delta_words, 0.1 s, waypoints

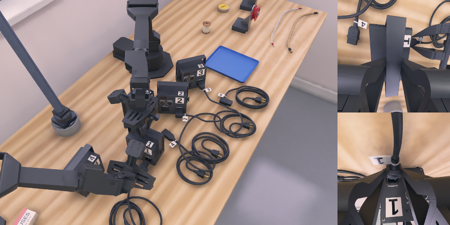R -93 888 479, 25 73 63, -92 -2 39, 25. L -85 801 563, -1 98 -20, -46 -18 -87, 17. Camera 928, 0 78 63, 100 0 0

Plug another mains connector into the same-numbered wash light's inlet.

R right 1 up 4 tipaway 0 close 9 L right 0 cw 1 close 9
